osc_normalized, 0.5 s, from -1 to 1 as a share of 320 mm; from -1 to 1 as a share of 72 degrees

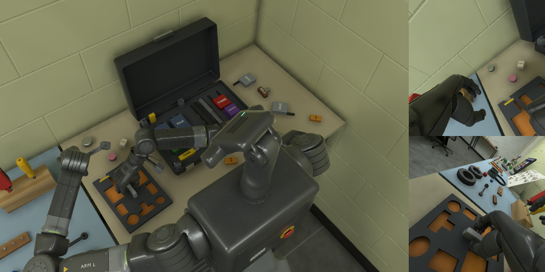R 401 180 33, 0 0 -100, -7 100 0, 16, tips 15 31 124, 24 63 125, 6 61 126, -10 40 66, -22 39 60. L 504 289 153, 0 0 -100, -100 0 0, 34, tips 15 -22 124, 24 -71 125, 6 -71 125, -10 -40 66, -21 -39 59. Base. Camera -258 328 1268, 46 -33 -82, -59 -81 0

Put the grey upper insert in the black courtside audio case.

[0.000, 0.000, 0.000, 0.000, 0.000, 0.000, 1.00, 0.000, 0.016, -0.005, -0.002, -0.011, -0.002, 0.000, -0.006, -0.004, 0.001, 0.000, -0.003, 0.000, 0.000, 0.000, -0.001, -0.001, -0.001, 0.000, 0.000, 0.000, 0.28, 0.000, 0.000, 0.000, 0.000, 0.000, 0.000, 0.000, 0.000, 0.000, 0.000, 0.000, 0.000, 0.000, 0.000, 0.000, 0.000, 0.000, 0.000]
